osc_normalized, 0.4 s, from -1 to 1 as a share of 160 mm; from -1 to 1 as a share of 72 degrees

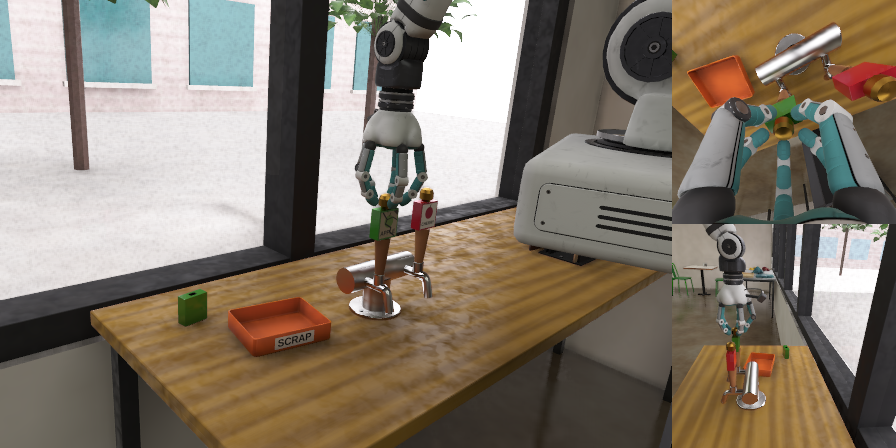R 440 -144 251, 0 0 -100, -99 16 0, 39, tips 0 -28 146, 26 -8 147, 16 22 147, -16 22 147, -26 -9 146. Base. Camera 86 707 464, 45 -85 -28, -87 -48 7

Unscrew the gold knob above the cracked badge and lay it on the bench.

[0.001, 0.003, -0.005, 0.000, 0.001, 0.001, 0.64, 0.000, 0.032, 0.003, -0.036, 0.013, -0.006, -0.023, -0.030, 0.003, 0.028, -0.031, 0.004, 0.028, 0.008, 0.003, 0.000, 0.000, 0.000]
